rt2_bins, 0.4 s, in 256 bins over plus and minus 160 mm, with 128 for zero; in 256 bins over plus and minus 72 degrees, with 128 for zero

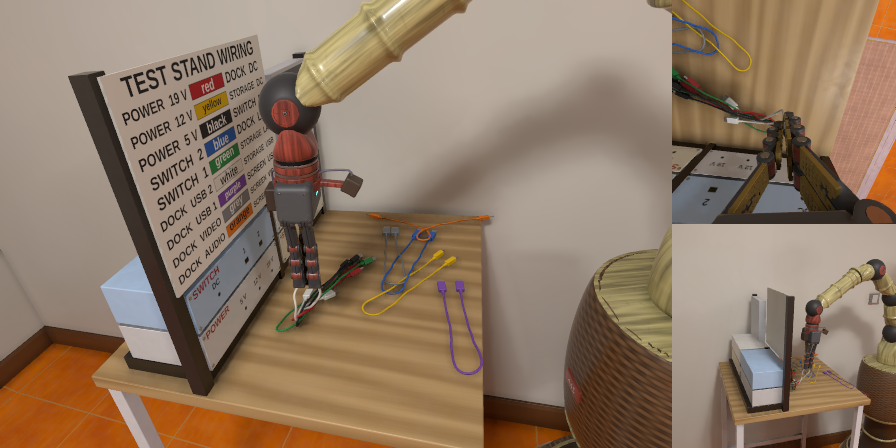R 661 21 148, 6 -1 -100, 0 100 -1, 2. Base. Camera 515 573 549, 14 -87 -48, -99 -10 -10

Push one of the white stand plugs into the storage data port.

0 110 168 77 128 128 133 255 128 128 128
